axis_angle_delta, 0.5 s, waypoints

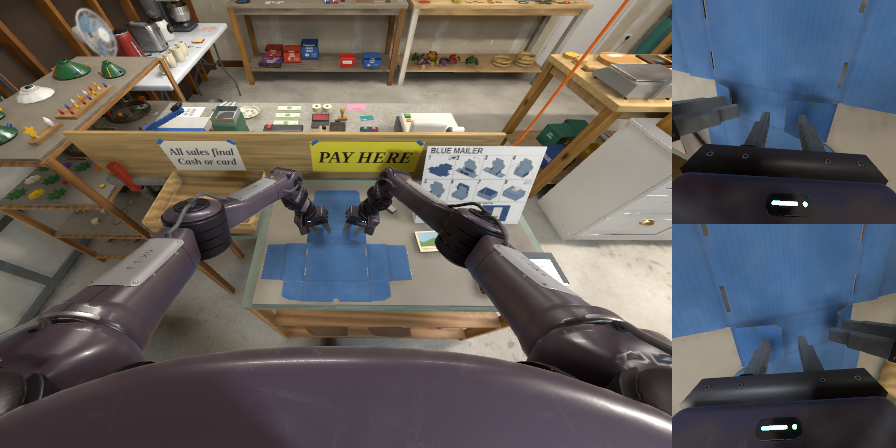R 592 -57 54, 0 37 -93, 1 93 37, 39. L 593 50 54, -1 -37 -93, 1 93 -37, 40. Base. Head 0 55. Camera 132 0 772, 57 0 -82, 0 -100 0

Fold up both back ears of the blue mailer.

right position: 0.0 0.4 1.0; rotation: 0.96 -0.27 0.06 0.6; gripper: 4.0
left position: -0.1 -0.3 0.9; rotation: -0.83 -0.55 -0.07 0.6; gripper: 4.0
base: 0.0 0.0 0.0
